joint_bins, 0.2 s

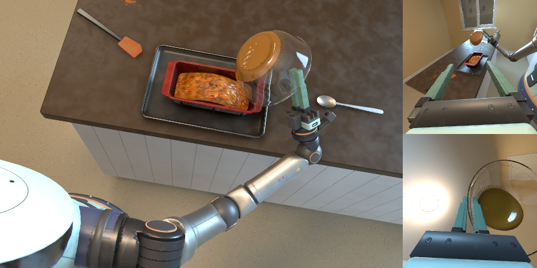R joints 27 24 41 67 -47 75 12, 507 -480 1182, 57 40 71, 49 53 -69, 10. L joints 17 45 31 133 -67 78 -17, 348 201 1234, 44 -88 -16, -90 -44 -3, 80. Torso joints 377. Camera -8 -280 1995, 37 0 -93, 16 -99 6

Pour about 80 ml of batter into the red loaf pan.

128 131 124 135 123 128 126 0 128 128 128 128 128 128 128 255 129
